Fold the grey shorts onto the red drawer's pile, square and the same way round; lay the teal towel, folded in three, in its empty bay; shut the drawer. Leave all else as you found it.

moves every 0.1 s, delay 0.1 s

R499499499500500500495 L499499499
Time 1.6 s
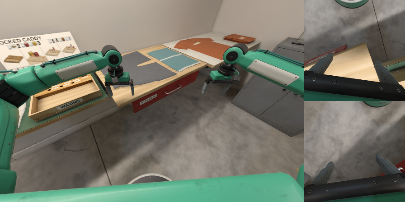C545 R591597364500600500400500494110e650554293 L460598361500600499400500493110e381553313

R495502503502503503500
R489507510504506508494
R485511514505509511500
R484513515505510512495
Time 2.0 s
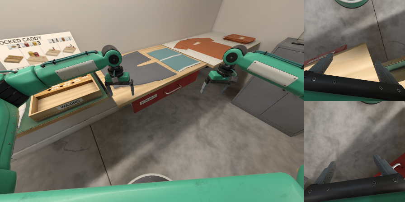C545 R588599367493600504400493500099e650555293 L460598361500600499400500493110e381553313

R483513515506510512500
R483512515506510512494
R484511515506510513500
R484511515506510513495
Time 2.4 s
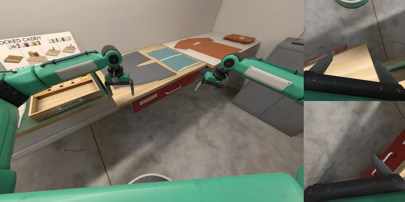C545 R582605374477596513404475513088e650559293 L460598361500600499400500493110e381553313

R484512515506510512500
R484511515506510512494
R485511516506510512500
R485510516507510512495
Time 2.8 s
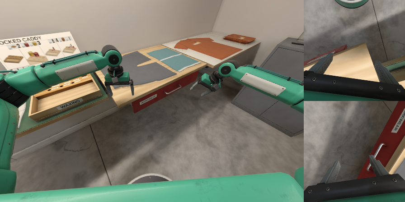C545 R575610380463589525413457524077e650563292 L460598361500600499400500493110e381553313

R485511516507510512500
R485511515506510512494e498508502
R485511515506510513500
R485510516506510512495
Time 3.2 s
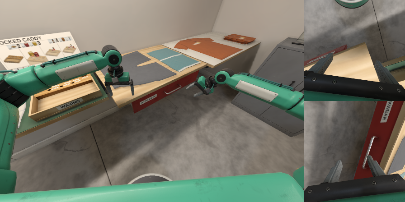C545 R569615388453579539426441531066e650567291 L460598361500600499400500493110e381553313

R485510515506510512500
R485510516506510512494
R486510516506510512500
R486510516506510512495
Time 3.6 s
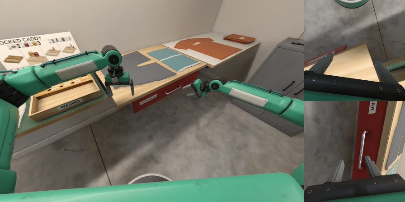C545 R563620395447566552443426535055e649571293 L460599361500600499400500493110e381553313

R486510515506510512500
R486510515506510512494
R487509516506510512500
R486510515506510512500
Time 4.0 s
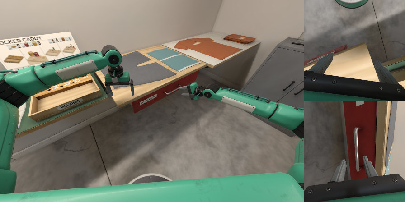C545 R557625402445552565462415536044e646578295 L460599361500600499400500493110e381553313

R490507510505508509500
R496503504502504505500
hold
hold
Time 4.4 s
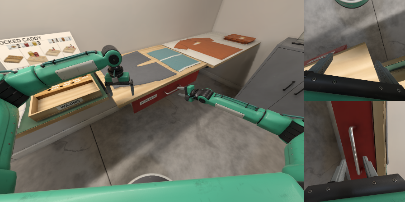C545 R554628406446542572475409534044e643589295 L460599361500600499400500493110e381553313

R499499499
hold
hold
R499498498
R498498498
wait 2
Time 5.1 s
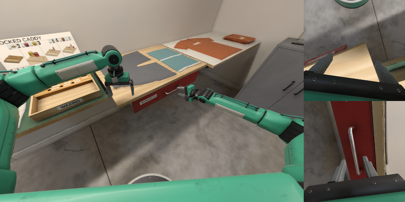C545 R554627405446542572475409534044e643589295 L460599361500600499400500493110e381553313

R499499500
R495503507
R489507514e487503516
R486509517
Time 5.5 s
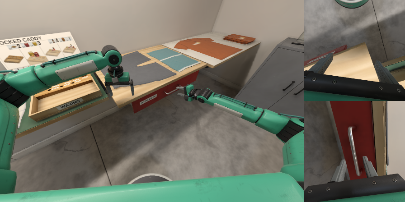C545 R553628408446542572475409534044e642589296 L460598361500600499400500493110e381553313

R486508517
R487508517
R488507516
R492505510
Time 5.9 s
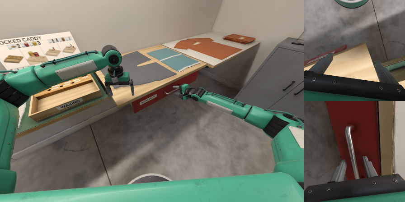C545 R547632415446542572475409534044e635591303 L460598361500600499400500493110e381553313

hold
hold
R500499499501500500460
R500499499501500500460
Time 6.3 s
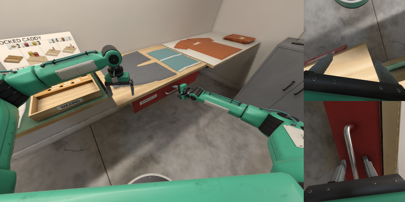C545 R546633417446542572475409534042e632592306 L460598361500600499400500493110e381553313

R500499499500500500469
hold
hold
hold
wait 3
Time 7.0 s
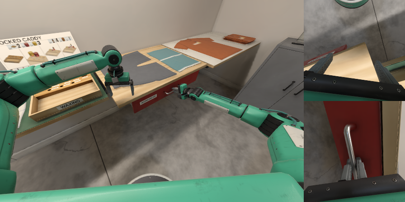C545 R546633417446542573475409534012e633592306 L460598361500600499400500493110e381553313

hold
R502499497
R504499494
R506499491
R508499488
R510499485
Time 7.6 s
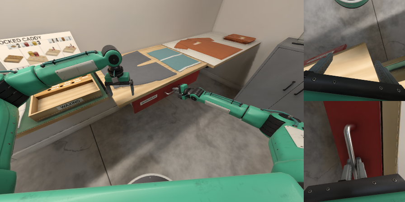C545 R547633416446542573475409534012e634592304 L460599361500600499400500493110e381553312

R512499483
R515499479
R518499475
R521499471
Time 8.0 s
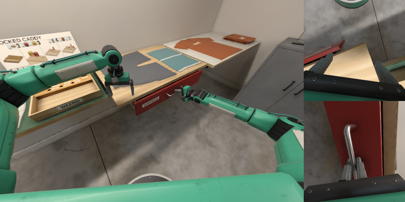C545 R551633410446542573475409534012e639592299 L460599361500600499400500493110e381553312

R523499470e521489476
R523499469
R523499469
R523499469
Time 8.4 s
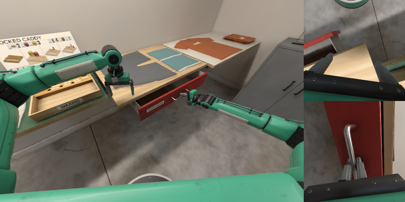C545 R560633399446542573475409534012e647589288 L460598361500600499400500493110e381553313

R524499469
R524499469
R523499470
R522499472
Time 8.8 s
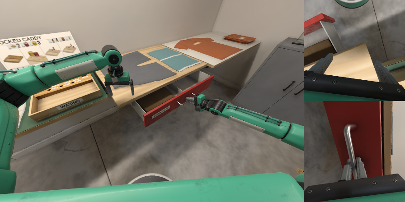C545 R569633387445542573475409533012e654585276 L460598361500600499400500493110e381553313

R521499474
R519499476
R517499479
R511499487
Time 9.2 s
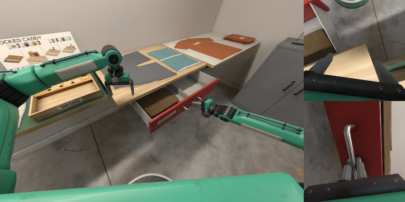C545 R576633376445542573475409533012e659579266 L460598361500600499400500493110e381553313

R506499494
hold
hold
R506499495
